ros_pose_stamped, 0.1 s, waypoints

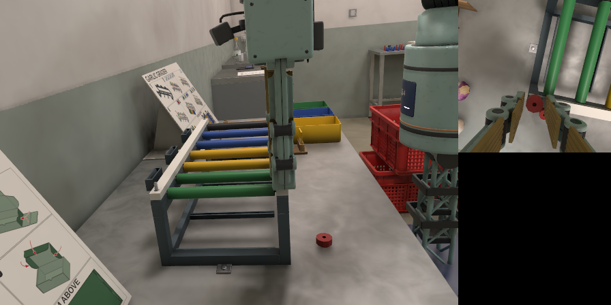R 591 790 166, 0 -1 -100, 7 -100 0, 35. Base. Camera 599 1302 372, 13 -94 -32, -99 -10 -9
pose: {position: {x: 0.5909, y: 0.7903, z: 0.1662}, orientation: {x: 0.999, y: 0.036, z: -0.001, w: 0.003}}
gripper: {position: 0.0353}
base: {forward: 0.0000, left: 0.0000, turn_left: 0.000}

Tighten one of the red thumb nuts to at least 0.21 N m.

pose: {position: {x: 0.5915, y: 0.7901, z: 0.1666}, orientation: {x: 0.999, y: 0.033, z: -0.001, w: 0.002}}
gripper: {position: 0.0143}
base: {forward: 0.0005, left: 0.0000, turn_left: 0.000}
